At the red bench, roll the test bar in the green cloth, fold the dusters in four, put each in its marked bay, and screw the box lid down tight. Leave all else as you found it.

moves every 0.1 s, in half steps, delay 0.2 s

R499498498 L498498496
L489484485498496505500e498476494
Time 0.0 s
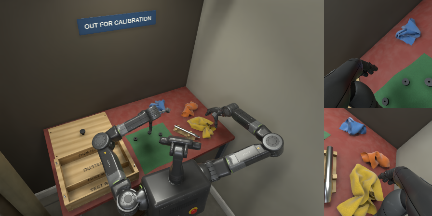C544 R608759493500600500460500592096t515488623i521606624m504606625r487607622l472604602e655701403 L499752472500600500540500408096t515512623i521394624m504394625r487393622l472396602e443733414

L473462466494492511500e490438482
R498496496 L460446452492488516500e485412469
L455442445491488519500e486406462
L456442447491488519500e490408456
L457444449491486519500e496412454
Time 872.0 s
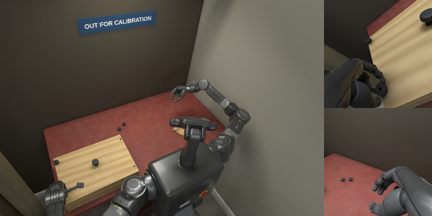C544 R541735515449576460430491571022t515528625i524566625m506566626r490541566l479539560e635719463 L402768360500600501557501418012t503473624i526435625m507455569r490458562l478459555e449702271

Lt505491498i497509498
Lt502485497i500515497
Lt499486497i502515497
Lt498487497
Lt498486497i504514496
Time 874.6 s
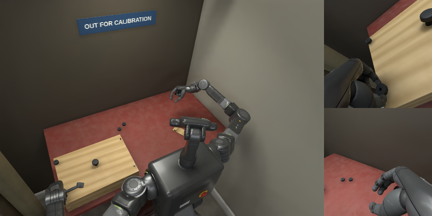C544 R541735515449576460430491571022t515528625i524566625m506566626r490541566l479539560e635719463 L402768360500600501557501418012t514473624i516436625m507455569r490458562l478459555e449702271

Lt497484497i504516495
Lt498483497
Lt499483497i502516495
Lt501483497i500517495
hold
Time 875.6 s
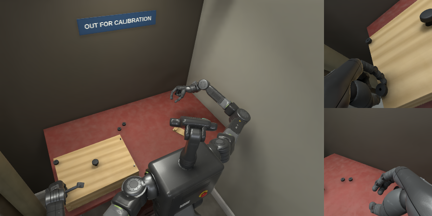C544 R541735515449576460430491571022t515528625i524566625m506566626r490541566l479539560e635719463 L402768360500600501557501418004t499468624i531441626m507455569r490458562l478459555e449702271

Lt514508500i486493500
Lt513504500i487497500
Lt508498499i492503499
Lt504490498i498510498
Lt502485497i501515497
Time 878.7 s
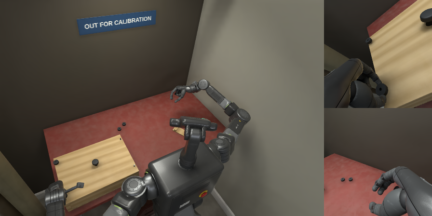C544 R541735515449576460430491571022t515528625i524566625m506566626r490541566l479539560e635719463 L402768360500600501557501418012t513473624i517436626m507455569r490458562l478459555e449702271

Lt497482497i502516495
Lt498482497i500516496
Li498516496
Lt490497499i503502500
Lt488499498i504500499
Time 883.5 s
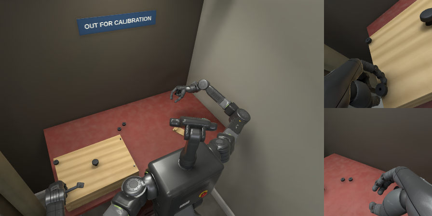C544 R541735515449576460430491571022t515528625i524566625m506566626r490541566l479539560e635719463 L402768360500600501557500418007t498469624i532439625m507455569r490458562l478459555e449702271

Lt511502500i489499500
Lt506494499i495506499
Lt503487498i500513498
Lt502485497i502515497
Lt498486497i502515496
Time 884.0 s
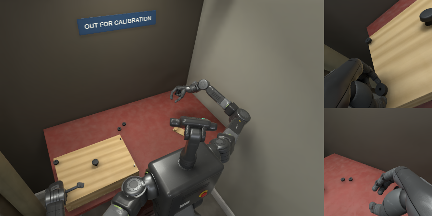C544 R541735515449576460430491571022t515528625i524566625m506566626r490541566l479539560e635719463 L402768360500600501557501418015t514475624i516434625m507455569r490458562l478459555e449702271

Li503514496
Lt498486497i504515496
Lt497485497
Lt497484497i504516495
Lt497483497i504517495
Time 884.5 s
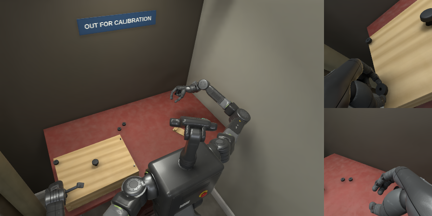C544 R541735515449576460430491571022t515528625i524566625m506566626r490541566l479539560e635719463 L402768359500600501557501418012t513472624i518436626m507455569r490458562l478459555e449702271

Lt497483497
Lt498483497i500517495
Lt499483497
Lt491497499i503503500
Lt489499498i504500499
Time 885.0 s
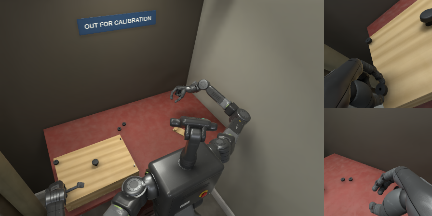C544 R541735515449576460430491571022t515528625i524566625m506566626r490541566l479539560e635719463 L402768360500600501557501418007t508470625i527440626m507455569r490458562l478459555e449702271

Lt492500498i503499499
Lt500504499i498496499
Lt509508500i491493500
Lt514508500i486493500
Lt514504500i488497500
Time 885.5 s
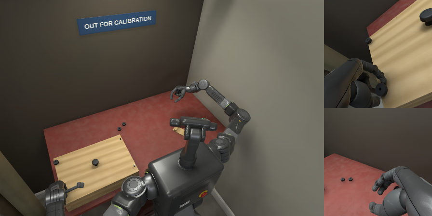C544 R541735515449576460430491571022t515528625i524566625m506566626r490541566l479539560e635719463 L402768360500600501557500418009t500471624i529437625m507455569r490458562l478459555e449702271

Lt508498499i493503499
Lt504490498i499511498
Lt502485497i501515497
Lt498486497i502515496
Lt498486497
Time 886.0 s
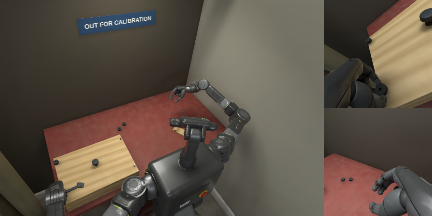C544 R541735515449576460430491571022t515528625i524566625m506566626r490541566l479539560e635719463 L402768360500600501557501418013t515474623i516435625m507455569r490458562l478459555e449702271

Lt498486497i504514496
Lt498485497
Lt497484497i505515496
Lt497484497i504516495
Lt497483497i503517495
Lt498483497i501517495
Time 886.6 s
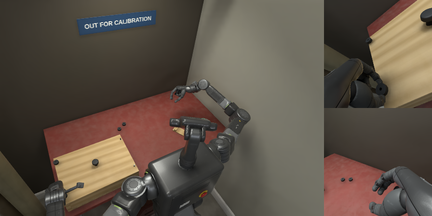C544 R541735514449576460430491571022t515528625i524566625m506566626r490541566l479539560e635719463 L402768359500600501557501418010t511471624i521436626m507455569r490458562l478459555e449702271

Lt498483497
Lt492496499i503504500
Lt490498499i504501500
Lt491500499i504500500
Lt498503499i500497499
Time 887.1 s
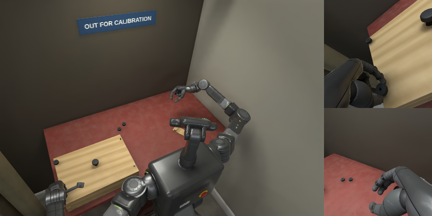C544 R541735515449576460430491571022t515528625i524566625m506566626r490541566l479539560e635719463 L402768360500600501557501418006t504469625i529440626m507455569r490458562l478459555e449702271

Lt505506499i493494499
Lt512508500i487492500
Lt514506500i486494500
Lt511501500i491500500
Lt506493499i497508499
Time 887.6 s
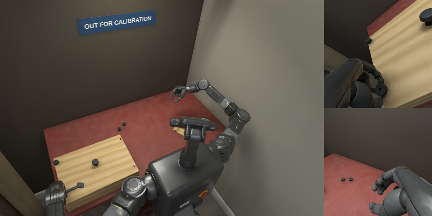C544 R541735514449576460430491571022t515528625i524566625m506566626r490541566l479539560e635719463 L402768360500600501557501418016t507475624i522433625m507455569r490458562l478459555e449702271

Lt502486497i500514497
Lt501485497i501515496
Lt498486497i502515496
Lt498486497i504514496
Lt497485497i504515496
Li504515496
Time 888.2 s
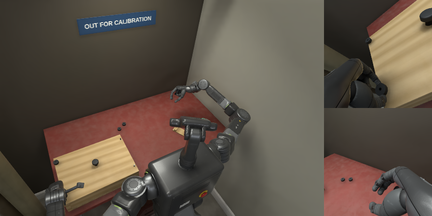C544 R541735515449576460430491571022t515528625i524566625m506566626r490541566l479539560e635719463 L402768360500600501557501418012t514473624i515436625m507455569r490458562l478459555e449702271

Lt497484496i504516495
Lt497483497i504517495
Lt497483497
Lt498482497i500517495
hold
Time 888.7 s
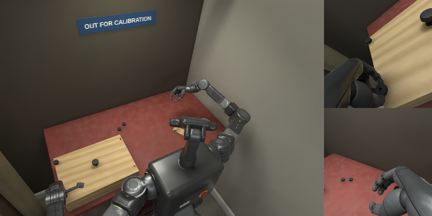C544 R541735514449576460430491571022t515528625i524566625m506566626r490541566l479539560e635719463 L402768360500600501557501418009t510471624i523438626m507455569r490458562l478459555e449702271

Lt491497499i504503500
Lt489499498i504500499
Lt492501498i502498499
Lt502505499i497495499
Lt510508500i490493500
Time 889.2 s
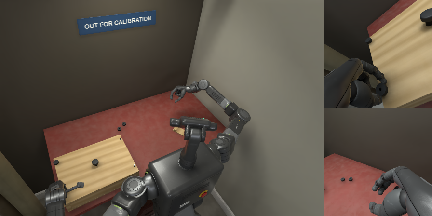C544 R541735515449576460430491571022t515528625i524566625m506566626r490541566l479539560e635719463 L402768360500600501557501418006t501469625i531440626m507455569r490458562l478459555e449702271

Lt514507500i486494500
Lt512503500i488498500
Lt507496499i494504499
Lt504488498i499512498
Lt502485497i501515497
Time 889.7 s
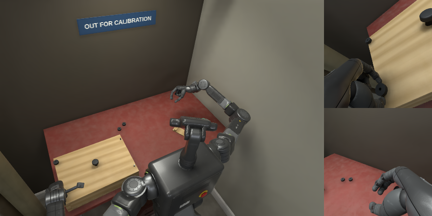C544 R541735515449576460430491571022t515528625i524566625m506566626r490541566l479539560e635719463 L402768360500600501557501418017t512476624i517433625m507455569r490458562l478459555e449702271

Lt498486497i502515496
Li503514496
Lt498486497i504514496
Lt498485497i505515496
Lt497484497
Lt497484497i504516495
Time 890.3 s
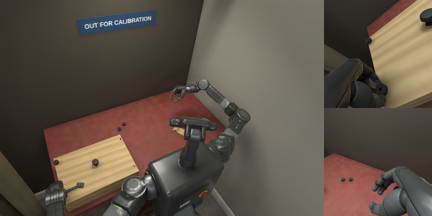C544 R541735515449576460430491571022t515528625i524566625m506566626r490541566l479539560e635719463 L402768360500600501557501418012t513473624i517436625m507455569r490458562l478459555e449702271

Lt497483497i502517495
Lt498483497i501517495
Lt499483497i499516495
Lt492496499i504504500
Lt490499499i505501500
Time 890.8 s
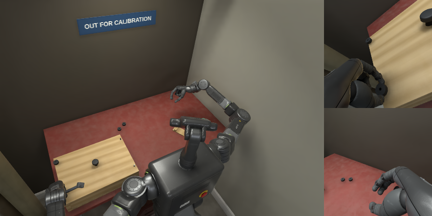C544 R541735515449576460430491571022t515528625i524566625m506566626r490541566l479539560e635719463 L402768360500600501557501418008t508470625i526439626m507455569r490458562l478459555e449702271

Li503499499
Lt499504499i499496499
Lt507507500i492493500
Lt513508500i487493500
Lt514506500i487495500
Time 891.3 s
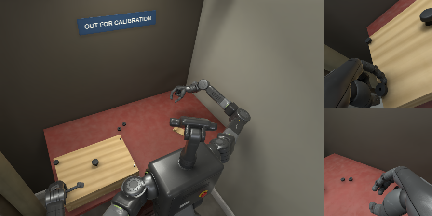C544 R541735515449576460430491571022t515528625i524566625m506566626r490541566l479539560e635719463 L402768360500600501557500418007t499469624i531439625m507455569r490458562l478459555e449702271

Lt509499499i491502499
Lt505491498i497509498
Lt502485497i500515497
Lt498485497i502515497
hold
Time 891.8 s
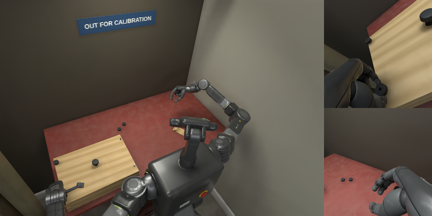C544 R541735515449576460430491571022t515528625i524566625m506566626r490541566l479539560e635719463 L402768360500600501557501418014t515474624i515435625m507455569r490458562l478459555e449702271

Lt498486497i504514496
Lt498485497
Li505515495
Lt497484497i504516495
Lt497483497i504517495
Lt497483497
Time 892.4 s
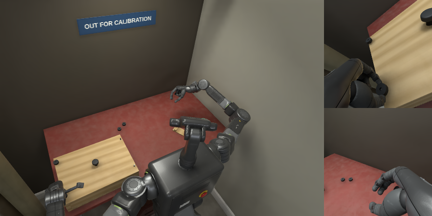C544 R541735514449576460430491571022t515528625i524566625m506566626r490541566l479539560e635719463 L402768359500600501557501418011t512472624i519436626m507455569r490458562l478459555e449702271

Lt498483497i499516496
Lt500486498i498513497
Lt497491498i500509497
Lt492497498i504503498
Lt490499498i505500499
